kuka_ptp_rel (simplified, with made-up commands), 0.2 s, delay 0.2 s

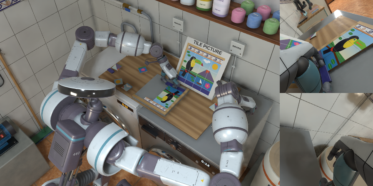R joints 148 77 -100 113 63 -90 74, 704 -502 149, 1 -1 -100, 76 -65 1, 37, tips 23 18 142, 23 97 143, 9 54 93. L joints 141 36 -111 96 127 -47 -45, 740 1 27, 0 -1 -100, -2 100 -1, 31, tips 22 -23 135, 24 -93 135, 9 -56 78. Torso joints 288. Base. Camera -248 -791 1314, 46 51 -73, 68 -73 -8

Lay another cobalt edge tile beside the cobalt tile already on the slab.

R: PTP_REL {A1 -0.03, A2 -0.05, A3 -0.02, A4 -0.06, A5 0.00, A6 0.02, A7 0.00}
R: GRIP(37.2)
L: PTP_REL {A1 0.18, A2 0.04, A3 0.35, A4 -0.10, A5 0.10, A6 -0.47, A7 0.15}
L: GRIP(32.5)
L: SET_thumb({thumb_x -1.6, thumb_y 0.3, thumb_z 2.3})
L: SET_index({index_x -0.1, index_y -1.9, index_z 2.4})
